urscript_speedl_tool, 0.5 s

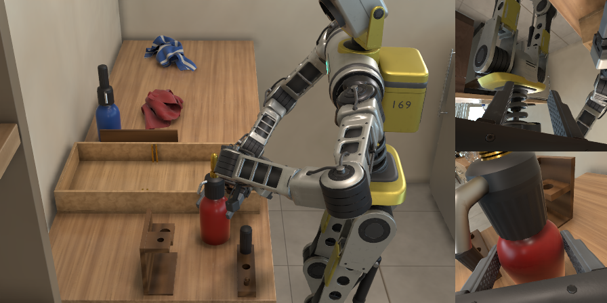R -31 976 1302, -47 36 -80, -86 0 50, 79. L 120 858 1245, 54 62 57, -60 -19 78, 48. Base. Camera 1070, 0 52 85, 100 0 0

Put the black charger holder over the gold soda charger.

speedl(in_tool([0.000, 0.000, 0.000, 0.00, 0.00, 0.00]), a=5) # right
rq_move(93) # right
speedl(in_tool([0.185, 0.016, 0.012, 0.22, 1.49, -0.36]), a=5) # left
rq_move(144) # left
set_base([0.000, 0.000, 0.000])
